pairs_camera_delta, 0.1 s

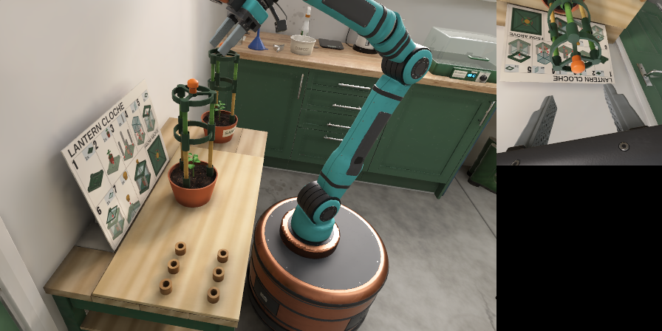R -68 -286 742, -67 72 20, 38 56 -74, 60. Camera 675, 10 -81 -58

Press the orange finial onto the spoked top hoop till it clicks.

done
